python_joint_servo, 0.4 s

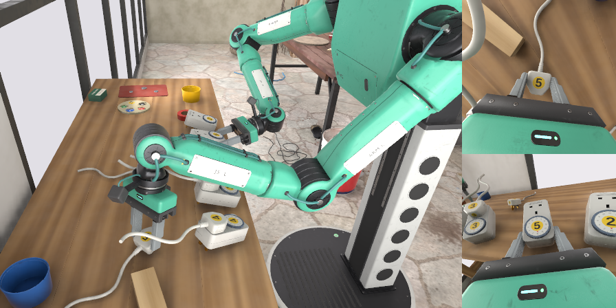R joints 60 43 -126 121 -44 -82 -63, 481 -151 27, 95 22 -22, 23 -97 1, 59. L joints 36 -3 5 79 -13 -106 -143, 695 284 40, 13 14 -98, 69 -72 -1, 49. Torso joints 665. Base. Camera 633 829 572, -17 -84 -52, -98 17 5
right.servo_j([1.054, 0.748, -2.190, 2.118, -0.774, -1.435, -1.097])
right.gripper.move(0.059)
left.servo_j([0.624, -0.050, 0.080, 1.379, -0.226, -1.848, -2.501])
left.gripper.move(0.049)
torso.move(0.665)
base.move(0.000, 0.000, 0.000)

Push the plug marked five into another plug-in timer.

right.servo_j([1.055, 0.749, -2.190, 2.119, -0.772, -1.434, -1.098])
right.gripper.move(0.049)
left.servo_j([0.603, -0.060, -0.040, 1.619, -0.366, -1.883, -2.494])
left.gripper.move(0.039)
